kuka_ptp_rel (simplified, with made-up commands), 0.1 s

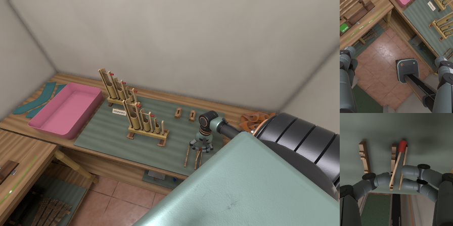R joints -14 35 87 45 -82 132, 299 -408 69, -14 17 -98, -71 -70 -2, 15, tips 0 -17 130, 12 15 131, -12 15 130. L joints 34 113 113 -54 87 -74, 387 398 720, 39 -19 -90, -16 -98 14, 126, tips 0 75 145, 12 -74 147, -12 -74 147. Torso joints 902. Base. Head -38 52. Camera 112 -46 877, 49 -38 -78, -61 -79 0

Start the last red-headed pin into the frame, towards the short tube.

R: PTP_REL {A1 -0.40, A2 0.29, A3 -0.13, A4 1.17, A5 0.87, A6 4.42}
R: GRIP(15.0)
